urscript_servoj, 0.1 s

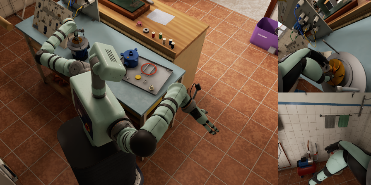R joints 24 147 7 130 -118 105 -50, 368 -392 480, 68 -20 -71, -27 -96 2, 81, tips 13 -10 103, 18 89 104, 3 90 105. L joints -47 63 58 96 80 -82 65, 170 749 193, -1 -1 -100, -39 -92 1, 26, tips 13 -20 104, 20 -59 105, 5 -58 105. Torso joints 270. Base. Camera -208 -745 1438, 32 53 -79, 86 -51 1
servoj([0.4138, 2.5600, 0.1181, 2.2609, -2.0670, 1.8305, -0.8789]) # right
rq_move(0) # right
set_thumb([0.013, -0.010, 0.103]) # right
set_index([0.018, 0.089, 0.104]) # right
set_middle([0.003, 0.090, 0.105]) # right
servoj([-0.8191, 1.0911, 1.0117, 1.6677, 1.3894, -1.4385, 1.1260]) # left
rq_move(172) # left
set_thumb([0.013, -0.020, 0.104]) # left
set_index([0.020, -0.059, 0.105]) # left
set_middle([0.005, -0.058, 0.105]) # left
set_torso([0.270])
set_base([0.000, 0.000, 0.0000])

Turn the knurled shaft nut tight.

servoj([0.4121, 2.5597, 0.1191, 2.2603, -2.0670, 1.8298, -0.8784]) # right
servoj([-0.8408, 1.2264, 0.9163, 1.6667, 1.3729, -1.6988, 1.8136]) # left
set_middle([0.005, -0.059, 0.105]) # left
set_base([0.000, 0.000, -0.0004])
